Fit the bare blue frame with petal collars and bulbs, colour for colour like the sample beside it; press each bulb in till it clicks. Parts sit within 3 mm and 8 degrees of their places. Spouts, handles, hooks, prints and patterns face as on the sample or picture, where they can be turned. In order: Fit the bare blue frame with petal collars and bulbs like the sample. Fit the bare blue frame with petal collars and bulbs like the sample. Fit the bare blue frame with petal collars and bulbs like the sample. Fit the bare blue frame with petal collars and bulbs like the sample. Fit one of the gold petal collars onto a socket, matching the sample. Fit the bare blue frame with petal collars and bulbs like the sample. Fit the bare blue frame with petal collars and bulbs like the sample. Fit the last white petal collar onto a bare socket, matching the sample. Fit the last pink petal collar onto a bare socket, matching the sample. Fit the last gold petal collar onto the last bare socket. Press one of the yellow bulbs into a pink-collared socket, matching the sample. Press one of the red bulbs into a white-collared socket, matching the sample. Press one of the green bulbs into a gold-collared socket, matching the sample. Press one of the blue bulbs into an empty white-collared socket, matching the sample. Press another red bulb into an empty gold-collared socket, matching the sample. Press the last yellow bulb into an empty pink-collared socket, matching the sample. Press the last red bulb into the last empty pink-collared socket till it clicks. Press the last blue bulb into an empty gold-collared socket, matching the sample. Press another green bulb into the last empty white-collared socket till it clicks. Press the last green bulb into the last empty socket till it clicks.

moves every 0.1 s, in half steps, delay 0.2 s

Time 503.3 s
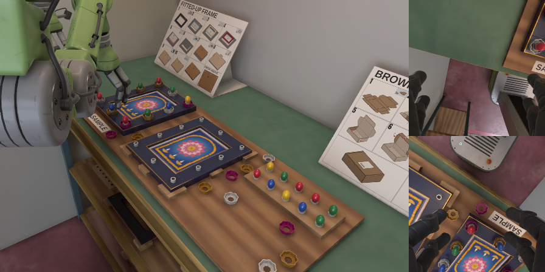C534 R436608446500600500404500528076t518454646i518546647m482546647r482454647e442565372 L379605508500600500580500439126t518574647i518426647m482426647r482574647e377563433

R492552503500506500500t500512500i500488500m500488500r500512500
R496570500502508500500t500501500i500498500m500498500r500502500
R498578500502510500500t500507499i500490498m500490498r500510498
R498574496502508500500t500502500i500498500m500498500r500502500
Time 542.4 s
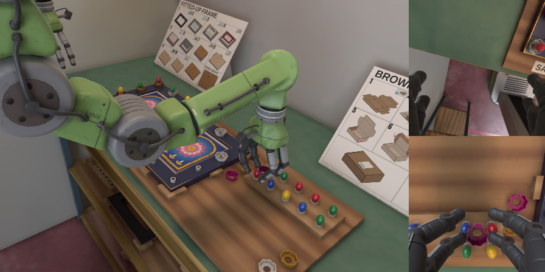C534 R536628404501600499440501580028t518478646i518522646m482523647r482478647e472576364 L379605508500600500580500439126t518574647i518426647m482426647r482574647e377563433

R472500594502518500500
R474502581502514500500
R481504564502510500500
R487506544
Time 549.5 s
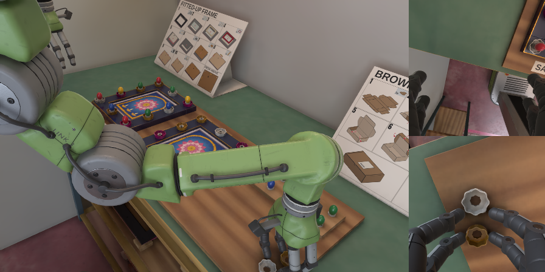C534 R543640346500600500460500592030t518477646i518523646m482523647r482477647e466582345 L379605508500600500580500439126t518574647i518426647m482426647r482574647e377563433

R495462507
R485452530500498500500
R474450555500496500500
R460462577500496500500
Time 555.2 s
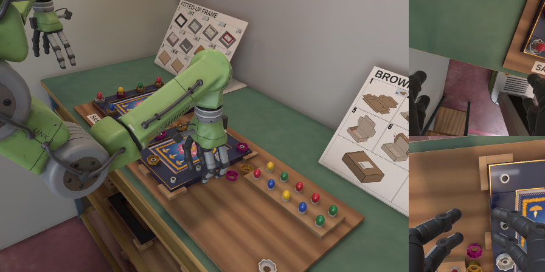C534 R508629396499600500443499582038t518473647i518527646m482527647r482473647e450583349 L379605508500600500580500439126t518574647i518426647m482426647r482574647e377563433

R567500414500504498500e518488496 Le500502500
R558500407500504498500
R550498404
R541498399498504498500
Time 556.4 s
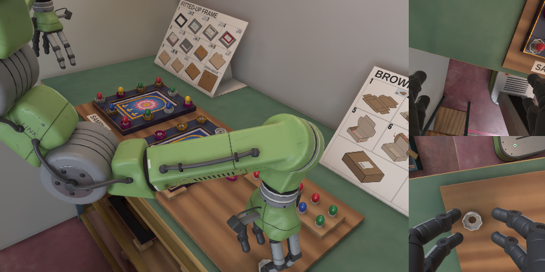C534 R532632341500600500448500585038t518473647i518527646m482527647r482473647e456581344 L379605508500600500580500439126t518574647i518426647m482426647r482574647e377563434

hold
hold
hold
hold
R498512498
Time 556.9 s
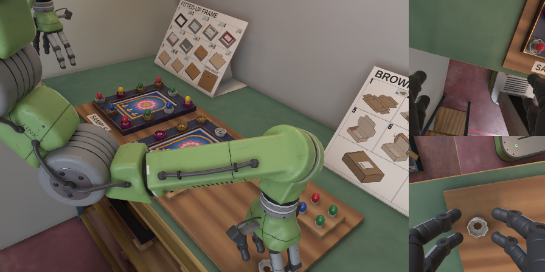C534 R531634340500600500448500586038t518473647i518527646m482527647r482473647e455582344 L379605508500600500580500439126t518574647i518426647m482426647r482574647e377563434

R498522498
R500526498498500498500
R500520498t500503500i500498500m500497500r500503500
R498514500t500505500i500495500m500495500r500505500
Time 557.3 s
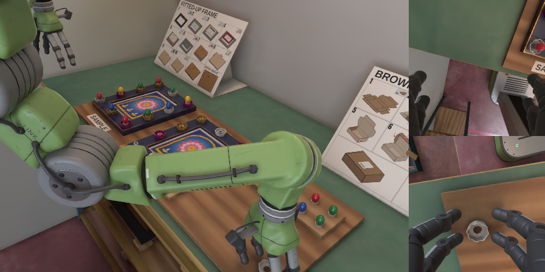C534 R531638340500600499448501586038t518473647i518527646m482527647r482473647e455583344 L379605508500600500580500439126t518574647i518426647m482426647r482574647e377563434

R498508498
Rt500501500i500498500r500502500
Rt500501500i500499500r500501500
R498496500r500501500
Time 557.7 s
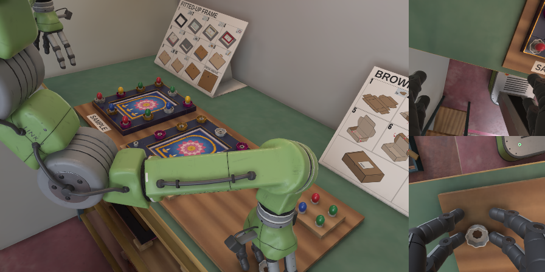C534 R531640340500600499448501586030t518477646i518523646m482523647r482477647e454583344 L379605508500600500580500439126t518574647i518426647m482426647r482574647e377563434

R498490500
R498476500
R499464508
R495452533500498500500
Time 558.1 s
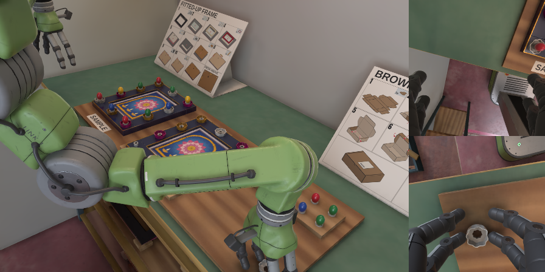C534 R531638340500600499448501586029t518478646i518523646m482523647r482477647e454583344 L379605508500600500580500439126t518574647i518426647m482426647r482574647e377563434

R488450562500496500500
R481464587500494502500
R475480601502494502500
R469492608502494500500
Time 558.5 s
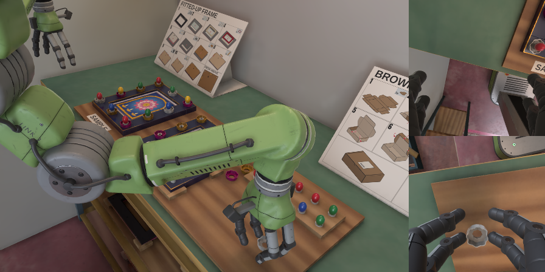C534 R529629352501600499446501584029t518478646i518523646m482523647r482477647e454581345 L379605508500600500580500439126t518574647i518426647m482426647r482574647e377563433

R465498606502492500500
R459500605502492502500
R453500604502492502500
R446500598502492500500
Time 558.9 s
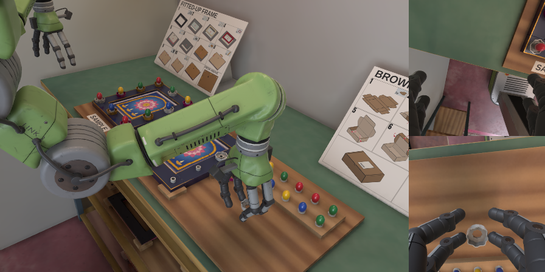C534 R522628375500600499442501581029t518478646i518523646m482523647r482477647e452581347 L379605508500600500580500439126t518574647i518426647m482426647r482574647e377563433

R442500595502492500500
R435500591502490502500
R429502588502490502500
R422502581502492502500
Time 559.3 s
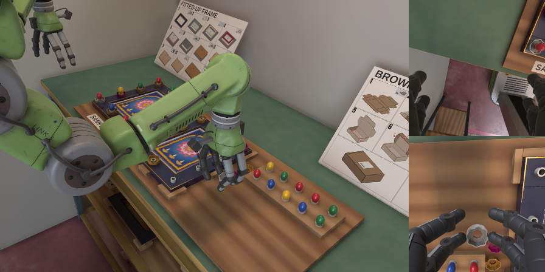C534 R510628396501600499437501577029t518478646i518523646m482523647r482477647e451582350 L379605508500600500580500439126t518574647i518426647m482426647r482574647e377563433

R420500577502492500500
R413500572502490500500
R409502566502490502500
R404500561502492502500
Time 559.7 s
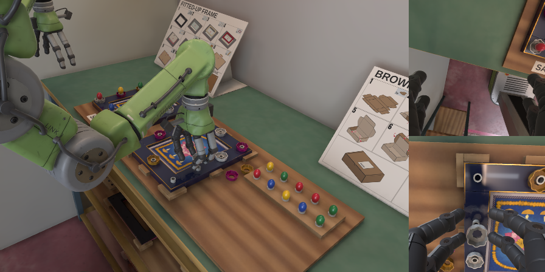C534 R493628413501600499432502573029t518478646i518523646m482523647r482477647e449583352 L379605508500600500580500439126t518574647i518426647m482426647r482574647e377563433

R401500555502494502500
R397500549502494502500
R398502543500494502500
R409504534500494502500
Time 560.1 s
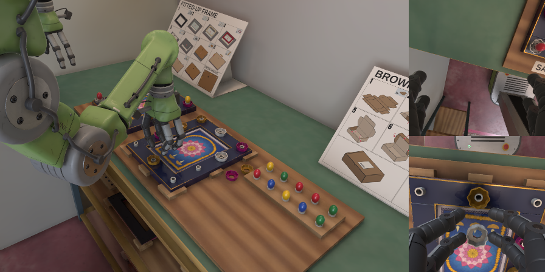C534 R472628425501600499428502569029t518478646i518523646m482523647r482477647e448584354 L379605508500600500580500439126t518574647i518426647m482426647r482574647e377563433

R424506526
R447508516502498502500
R467508508
R484506502
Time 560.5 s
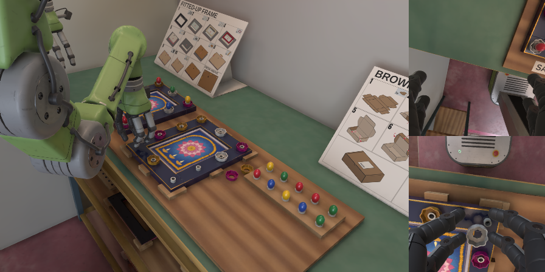C534 R455629431501600499426502567029t518478646i518523646m482523647r482477647e446584357 L379605508500600500580500439126t518574647i518426647m482426647r482574647e377563433

hold
hold
hold
R500506498
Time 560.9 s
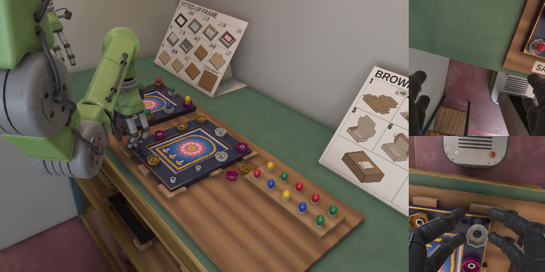C534 R453630432501600499426501567029t518478646i518523646m482523647r482477647e446585357 L379605508500600500580500439126t518574647i518426647m482426647r482574647e377563434

R500514500
R500516498
R502512498500502500500
R500510498
